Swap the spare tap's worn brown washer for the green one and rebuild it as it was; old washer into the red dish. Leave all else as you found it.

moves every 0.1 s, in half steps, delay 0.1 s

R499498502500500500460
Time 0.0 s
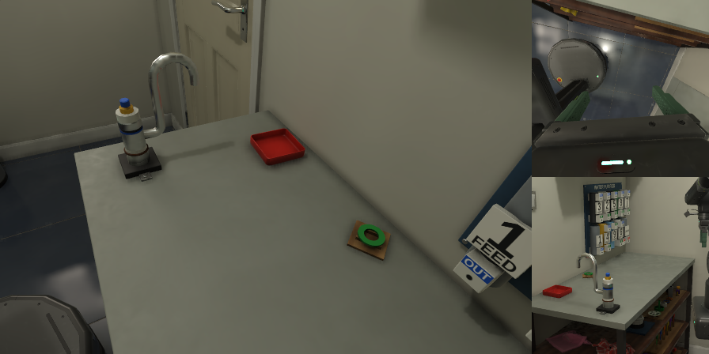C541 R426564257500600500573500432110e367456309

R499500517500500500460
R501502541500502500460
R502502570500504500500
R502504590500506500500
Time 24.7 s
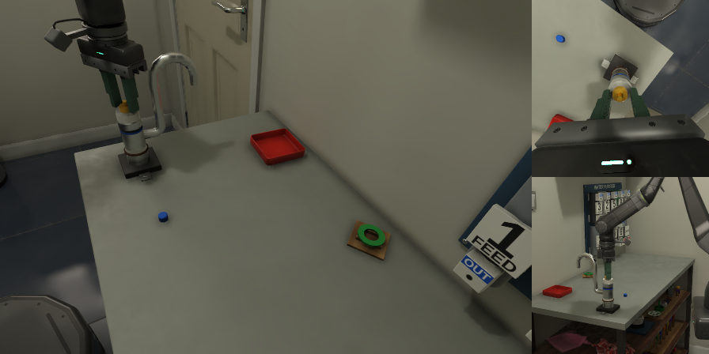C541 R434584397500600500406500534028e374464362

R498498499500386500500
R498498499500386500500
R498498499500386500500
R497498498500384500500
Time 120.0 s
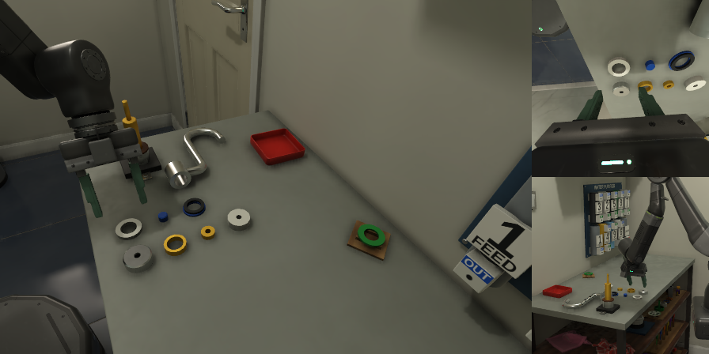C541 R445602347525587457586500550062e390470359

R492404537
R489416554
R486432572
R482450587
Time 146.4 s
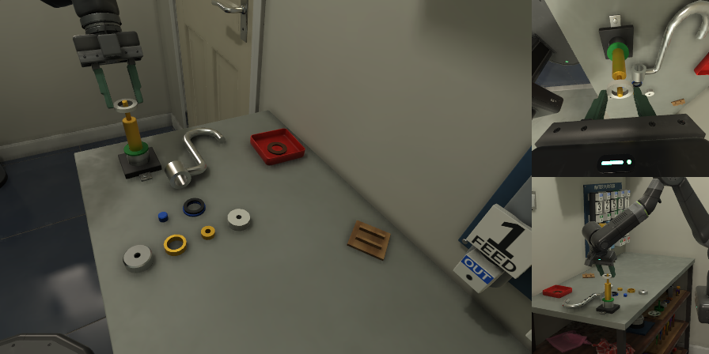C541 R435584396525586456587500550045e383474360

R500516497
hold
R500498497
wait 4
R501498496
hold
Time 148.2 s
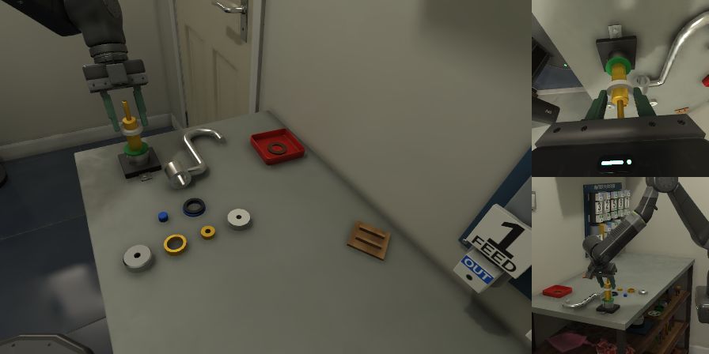C541 R435597395525586456587500550045e385481367

R498542499
R500530497
R500520497
R500510497
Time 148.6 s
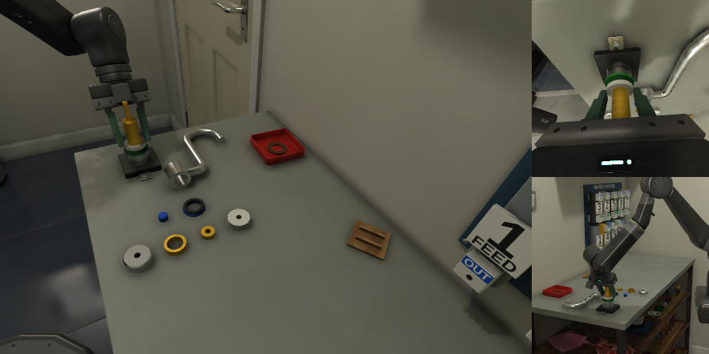C541 R435606395525586456587500550045e387486371

hold
hold
R500500500502500501511
hold
hold
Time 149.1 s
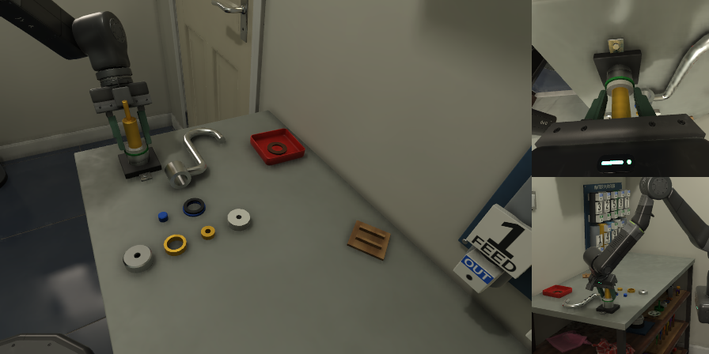C541 R435607395525587457587500550045e387486372

hold
hold
R500498497
R500484497
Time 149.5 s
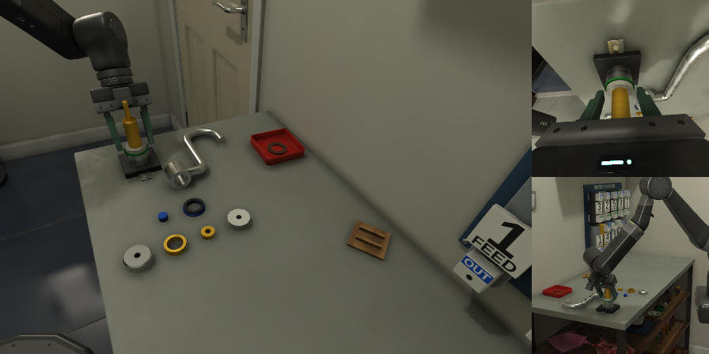C541 R435608395525587457587500550056e387486372

R500460497
R500434497
R500410497
R500398497
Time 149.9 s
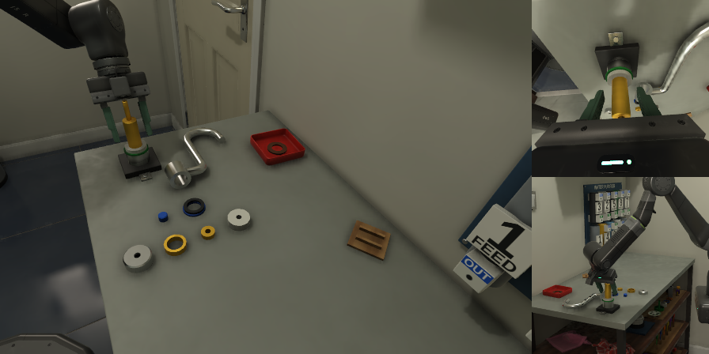C541 R435600395525587457587500550056e386482368

R501396498
R513412500498500499500
R534434501
R560464503497500500500
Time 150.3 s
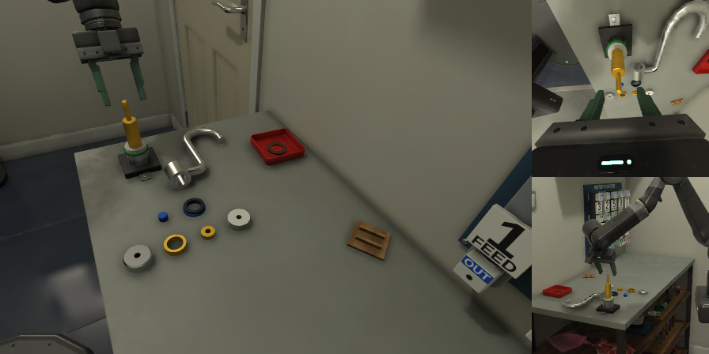C541 R436578395525587457586500550056e383473358

R585492504496500502500
R596518505496500502500
R594540506496500502500
R579560505494500501500
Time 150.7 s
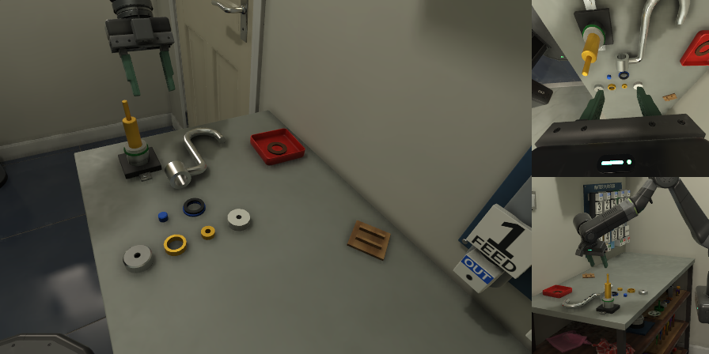C541 R453576397524586455587502550056e392478360

R560578503
R542590501497500500500
R523594500
R510586500
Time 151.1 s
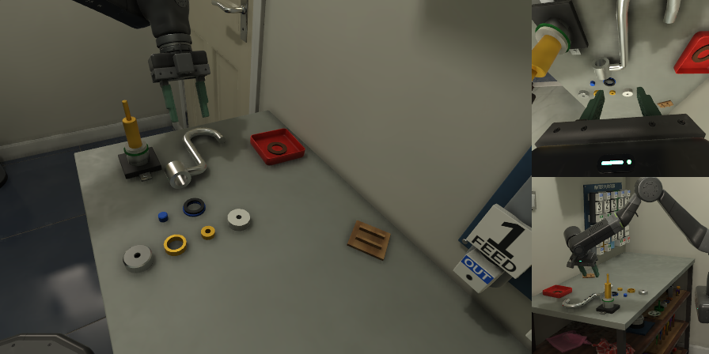C541 R467592398522585452587505550056e403491369

R501566498500500500500
R498540499
hold
hold
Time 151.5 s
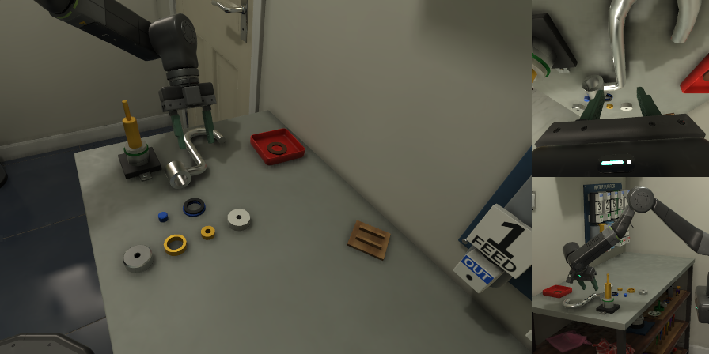C541 R469607398522584451587506549056e407500374

R500498497
hold
R500508497500500500484
R498524499
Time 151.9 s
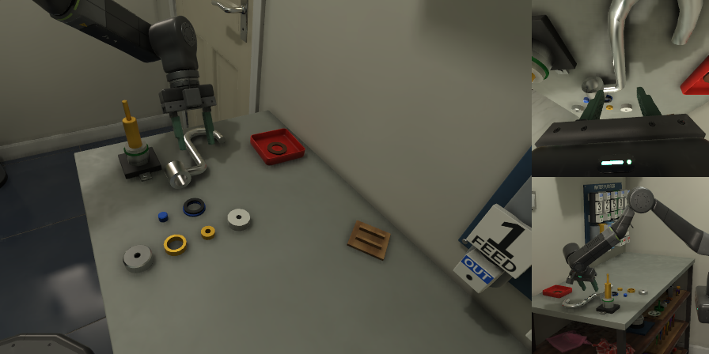C541 R469607398522584451587506550056e407500374

R498536499
R500538500
R498534499
R498526499
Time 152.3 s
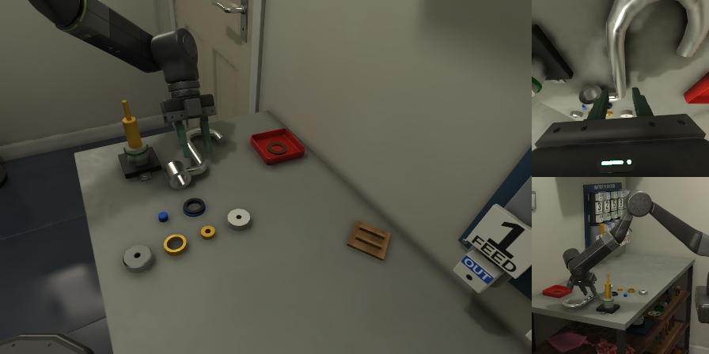C541 R469614398522584451587506549040e408504376

R498518499
hold
hold
hold
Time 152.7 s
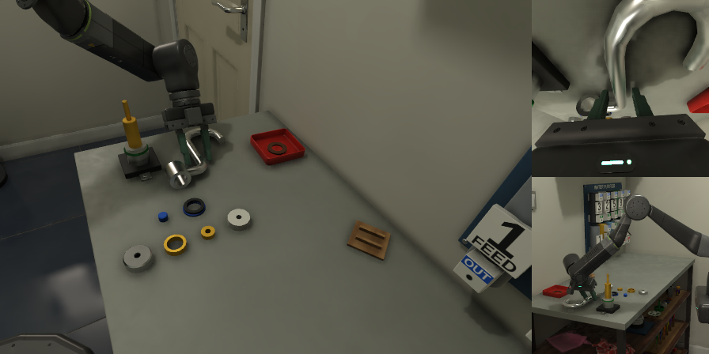C541 R469619398522584451587506550040e409507377

R500498497500500500460
hold
hold
hold
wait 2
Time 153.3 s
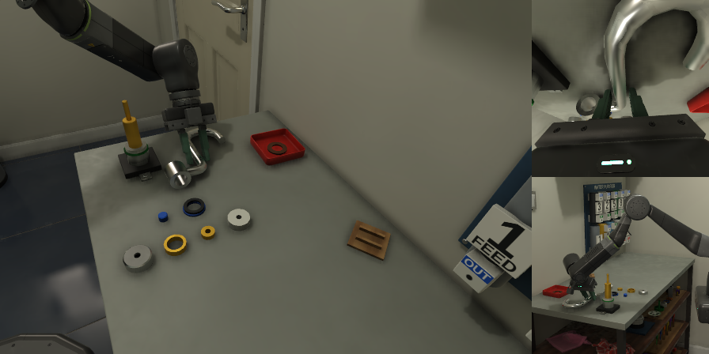C541 R469619398522584451587506550020e409507377

hold
hold
R500486500
R500462500
R498434499504500501500
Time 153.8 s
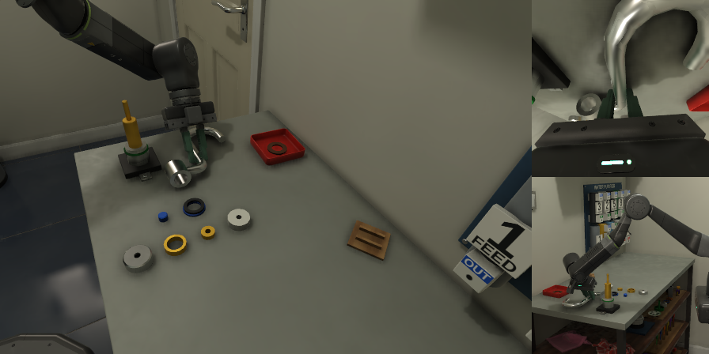C541 R469617398522584451587506549019e409507377

R496412499509500504500
R494398501514500508500
R493396502516500509500
R488406503522502511500
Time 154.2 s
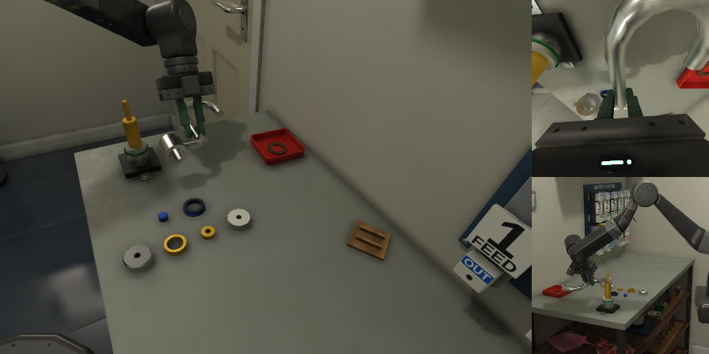C541 R468598399519589458586505550019e406494370

R482420504532502517500
R478434506543500523500
R476444509549500528500
R476450512554502531500
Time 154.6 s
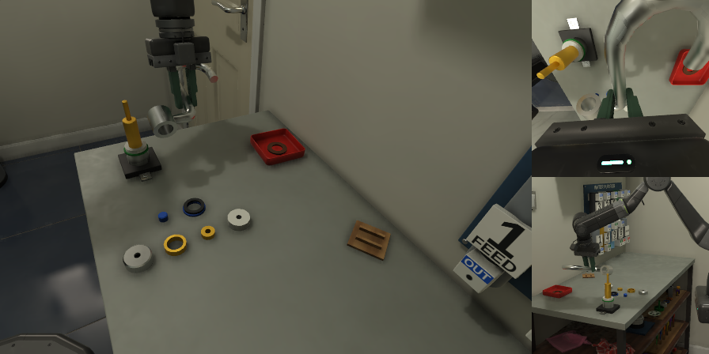C541 R464581400506598483586504551019e402480357

R473452512557502531500
R470452510557502531500
R470452510556502532500
R470454510557502534500
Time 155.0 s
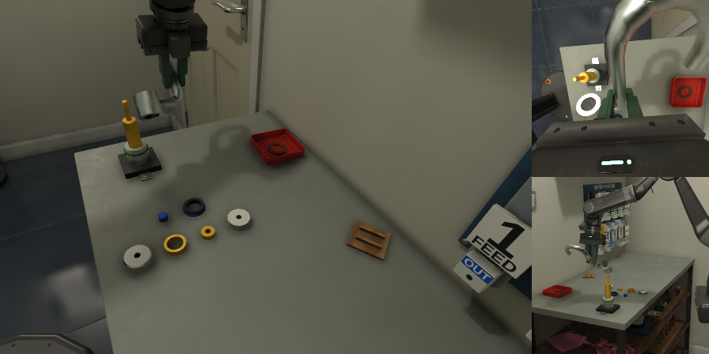C541 R458571403483596524586502551019e402470342

R472456511560502533500
R468458509559502532500
R462462507557502531500
R466480505549500528500
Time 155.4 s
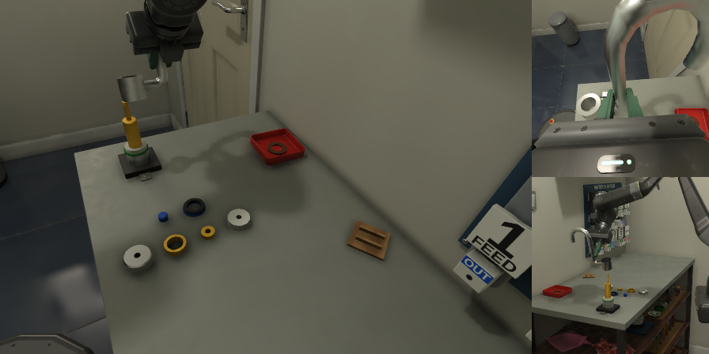C541 R451562405464570561586500551019e405467332

R478508503535500519500
R486536502519500512500
R493552500
R497554498
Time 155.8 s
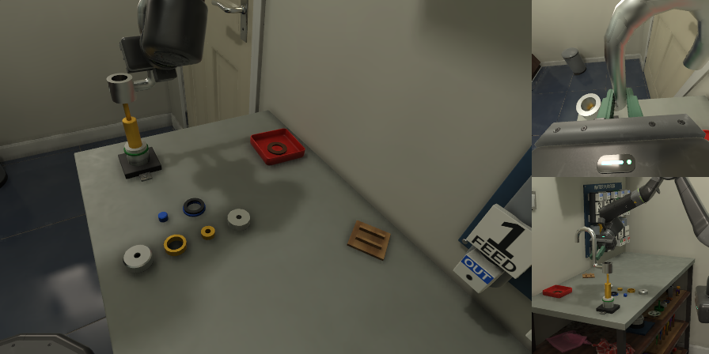C541 R447565406456550575586500551019e411469330

R497548498
R498532499
R498514499
hold
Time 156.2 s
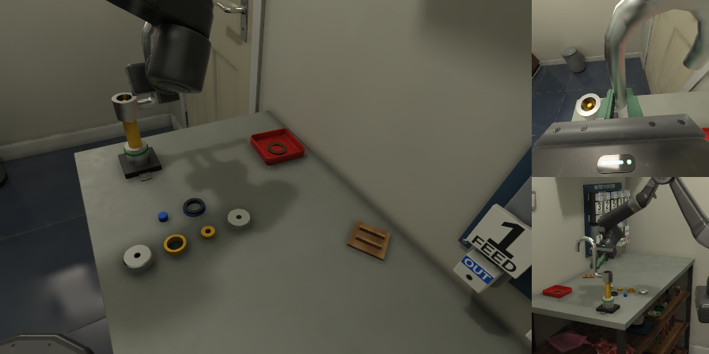C541 R447575406456550575586500551019e417474333

hold
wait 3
R497498500
hold
R497498500
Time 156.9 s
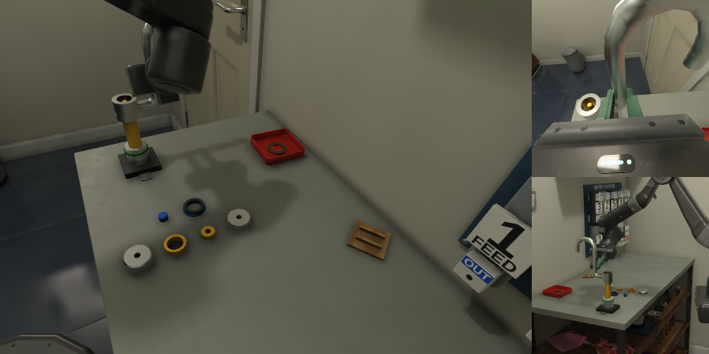C541 R447575406456550575586500551019e417474333

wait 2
R498502499
R498508496
R498510496
R498510499
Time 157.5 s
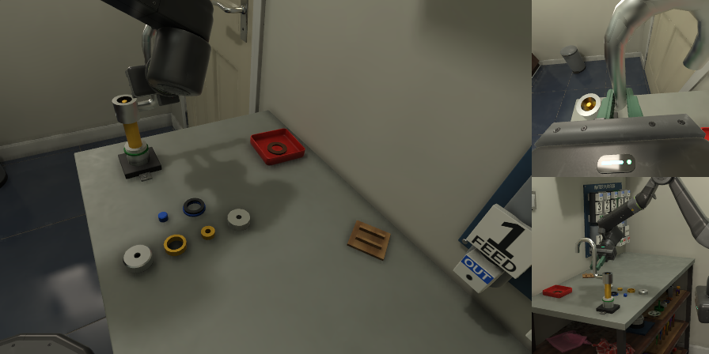C541 R447576406456550574586500551019e417475334

hold
hold
hold
hold
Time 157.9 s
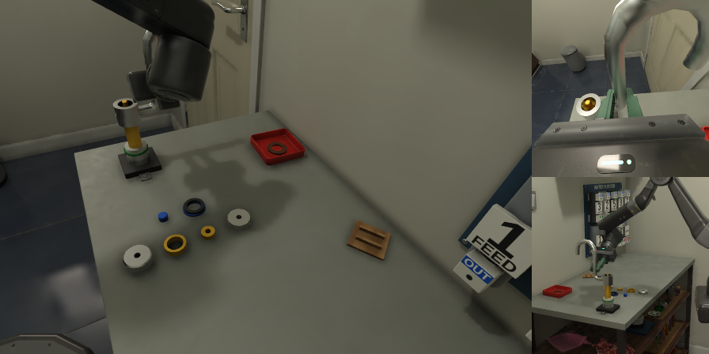C541 R447578406456550575586500551019e418476334

R498514499
R498532499
R498542499
R498542499
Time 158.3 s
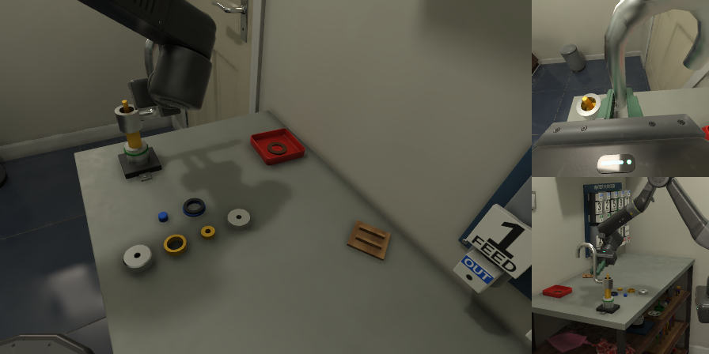C541 R447582406456550574586500551019e420477335

R498538499
R498532499
R498526499
R498518499
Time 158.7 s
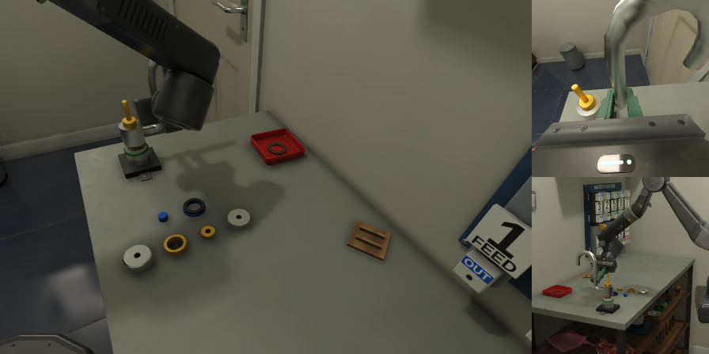C541 R447591406456550575586500551019e424482338

hold
R498500499
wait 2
R498498499500500500539
hold
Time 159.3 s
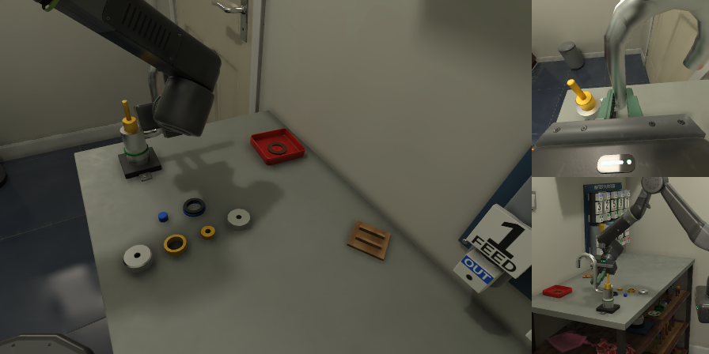C541 R447593406456550575586500551019e426484339

hold
hold
hold
hold
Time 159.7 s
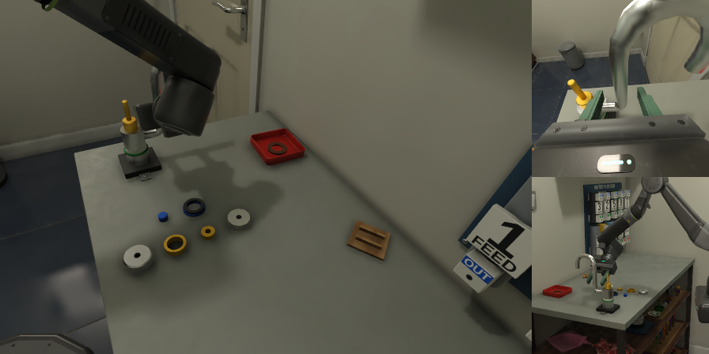C541 R447592406456550575586500551058e426484339

R504492488
R516480469
R528464451497504500500
R537448435493510502500
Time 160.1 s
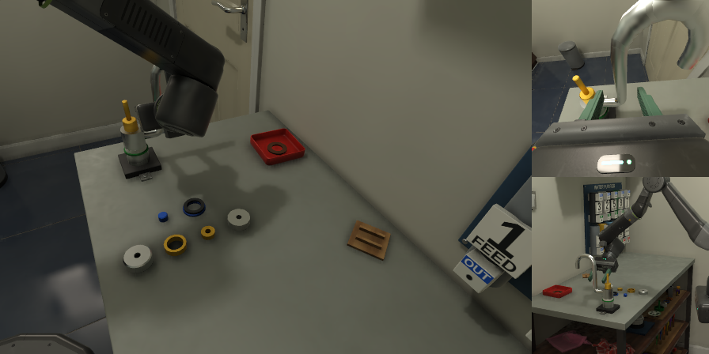C541 R449590402456550575586500550058e426483337

R543442427488516503500
R543448427481524505500
R538464436472534507500
R532482451466544509500
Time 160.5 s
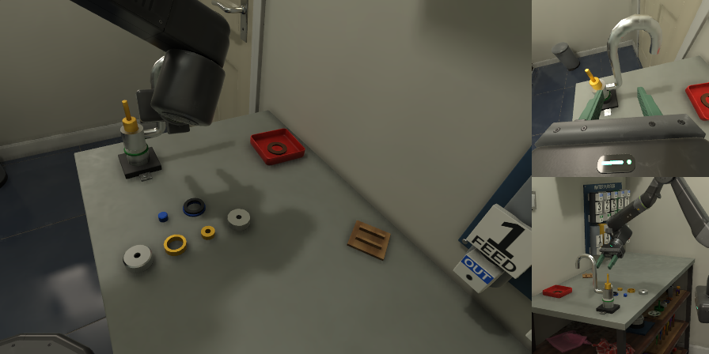C541 R459579386466558574593509536058e421474325

R526494462462550511500
R526502462460550510500
R526506459458550509500
R523512460457552510500
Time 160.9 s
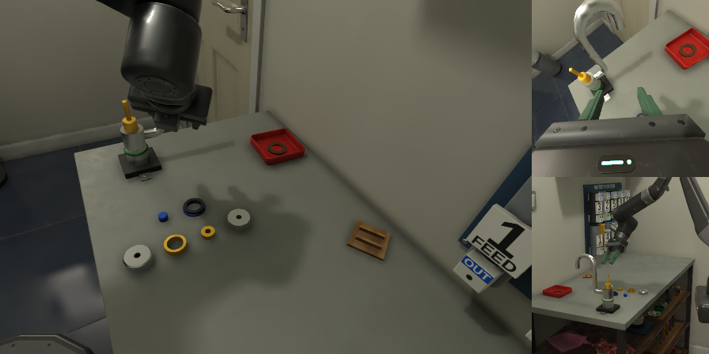C541 R466578377487576563598521496058e411466321

R518524463459552511500
R517536465460552510500
R514552468460552510500
R511574473459552511500
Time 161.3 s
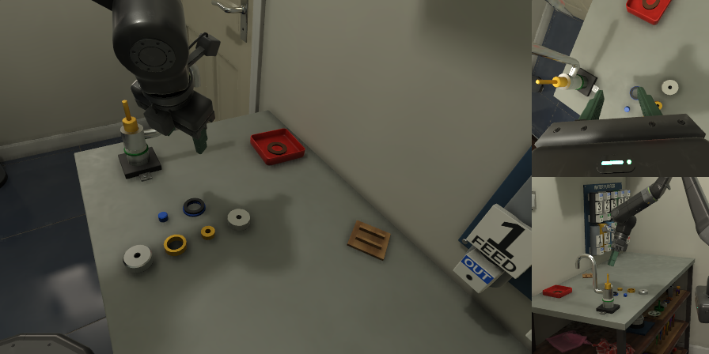C541 R470584369500592539586520452058e407464323

R506594479459552511500
R501602486460550510500
R498592489467542507500
R498570493476530505500
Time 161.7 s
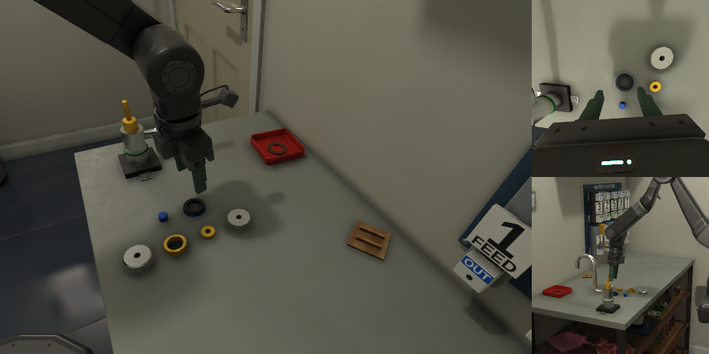C541 R472604365501600510560507420058e414473335

R496542495485520504500
hold
hold
hold
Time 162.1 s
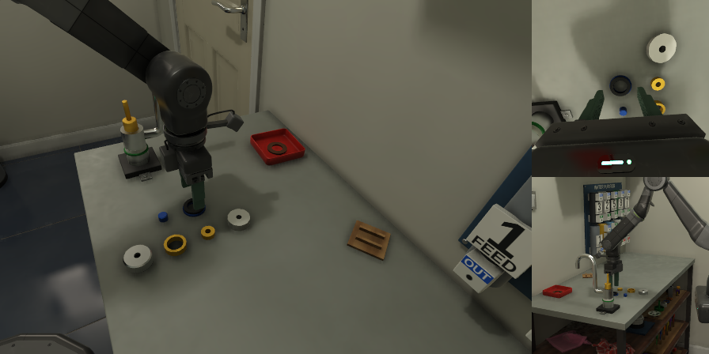C541 R472612364500600500550500413058e419480342

hold
R498520499
R498540499
R498542499
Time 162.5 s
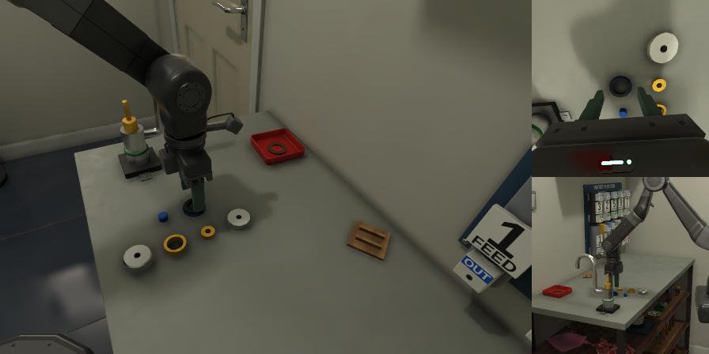C541 R471615364500600500550500413058e419481343

R498530499
R498516499
hold
hold
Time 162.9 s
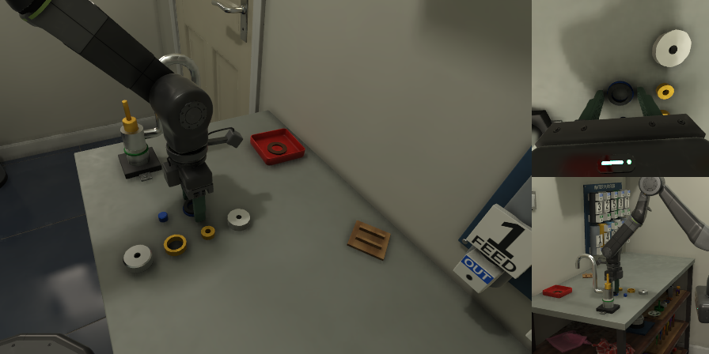C541 R472621364500600500550500413058e423486345

R498498499500500500484
hold
hold
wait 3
R498494499
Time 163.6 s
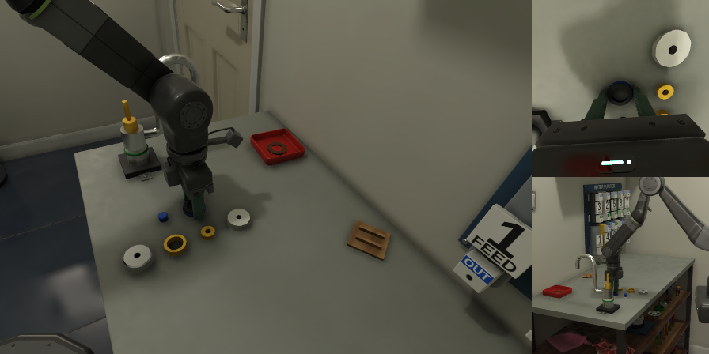C541 R472621364500600500550500413045e423486345

R498474499496500502496
R497450498494500505500
R497430498494500505500
R497420498494500505500
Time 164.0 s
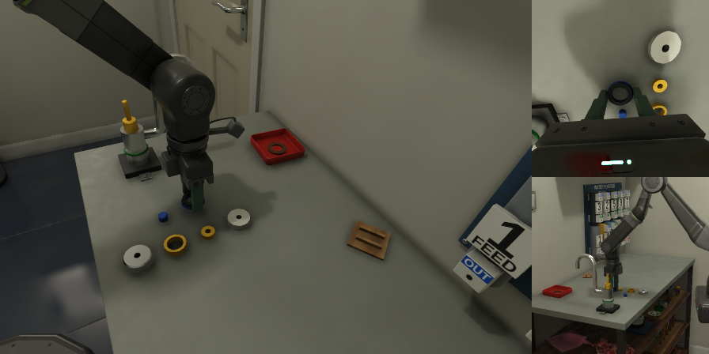C541 R471614364497600497550499413045e421483344

R497414500
R496414502
R492414504
R486418509
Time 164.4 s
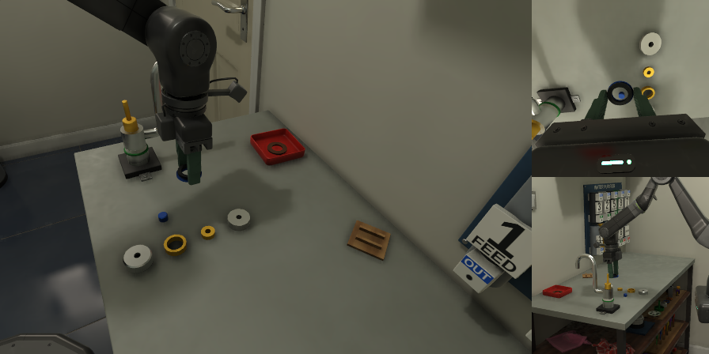C541 R471595364496600495550498413045e413474339

R477422517
R469426527
R463438532
R457452537501500498500
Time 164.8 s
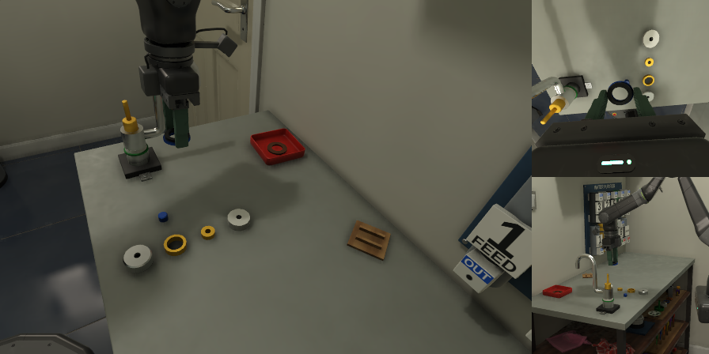C541 R466579369496600495550498413045e404467334

R451466541502500497500
R447474543504500498500
R448482546504500498500
R447490547
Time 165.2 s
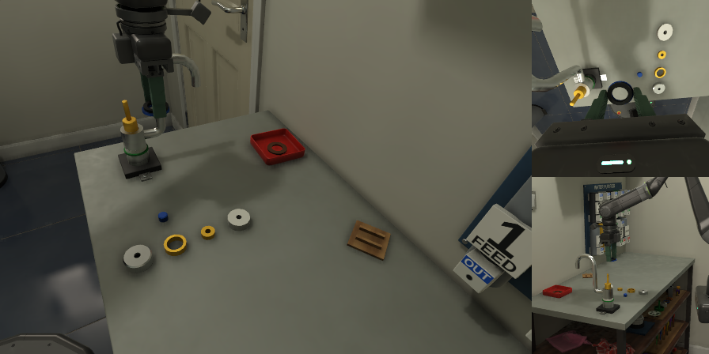C541 R455572378498600497550498413045e395463333

R445494546503500500500
R445496546504500498500
R445498546
R448504546504500498500
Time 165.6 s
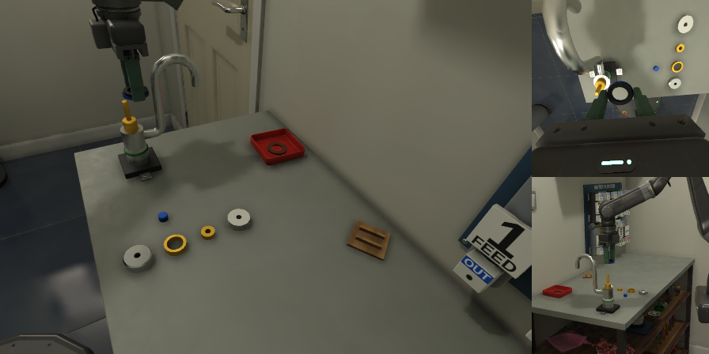C541 R443571388499600498550499413045e388462335

R455522539
R464538528
R479556517
R494564505
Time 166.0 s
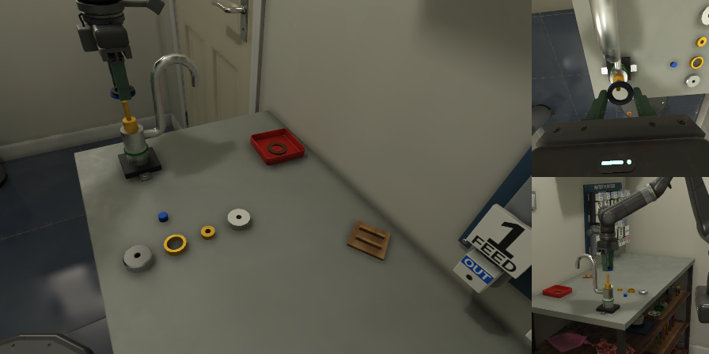C541 R434577396500600500550500413045e385463340

R498560499
R500546497
R500524497
hold
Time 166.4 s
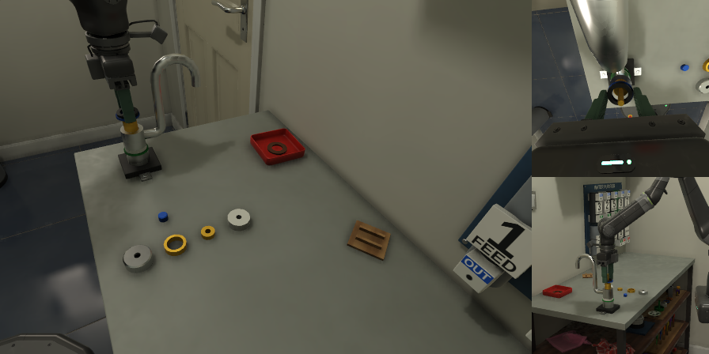C541 R434589397500600500550500413045e388467346

hold
hold
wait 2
R498508499
R500516497
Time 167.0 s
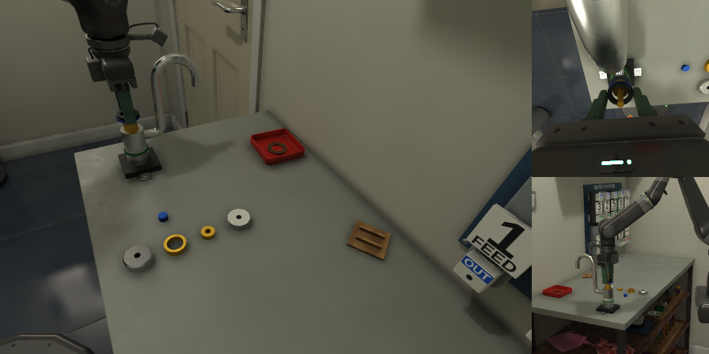C541 R434589397500600500550500413045e388467347

R500522497
R500524497
R498522499
R498518499
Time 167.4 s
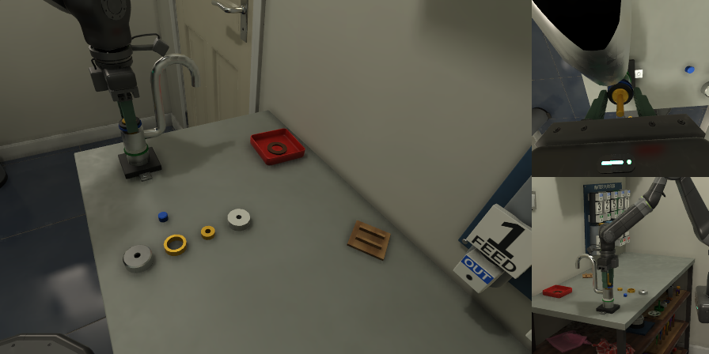C541 R434595397500600500550500413045e390469349

hold
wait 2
R501500498500500500513
hold
hold
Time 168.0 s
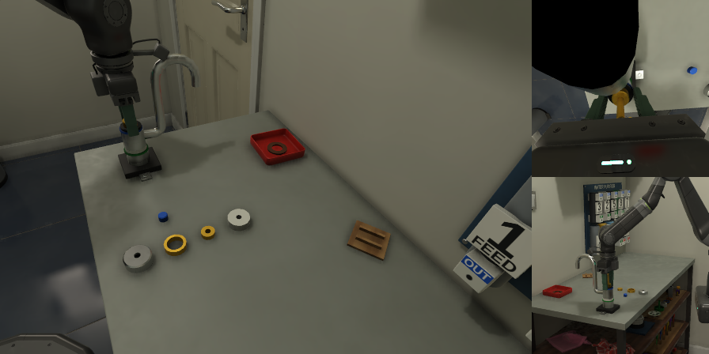C541 R434596397500600500550500413045e390470350

R498500499
hold
hold
R500486497
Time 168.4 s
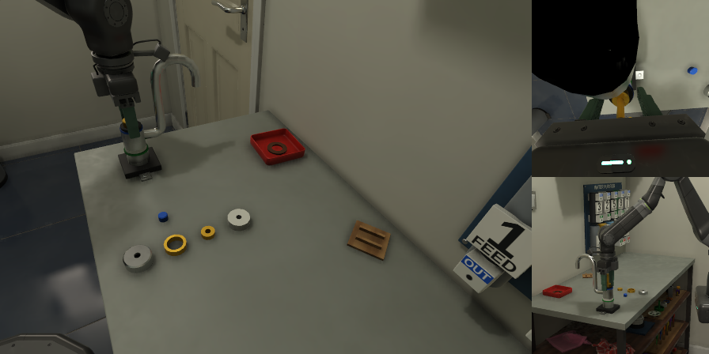C541 R434596397500600500550500413058e390470351

R500462497
R500434497
R500414497
R505416486
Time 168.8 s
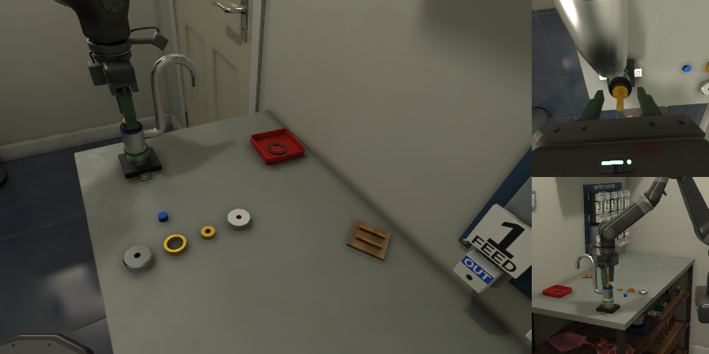C541 R434589397500600500550500413058e388467346

R517436468
R532462444
R544486423
R549496412
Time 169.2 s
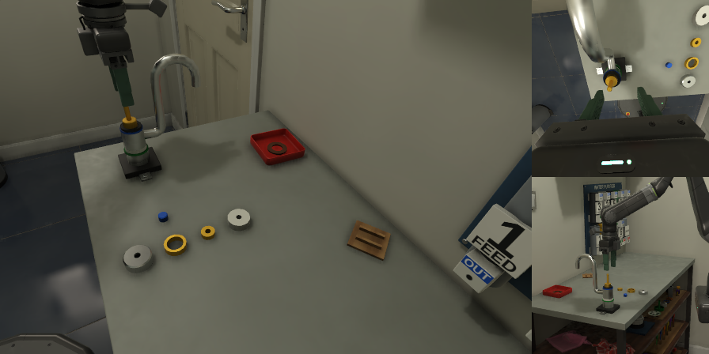C541 R438575390500600500550500413058e386461337

R550498408
R553500407
R553502407
R551506410
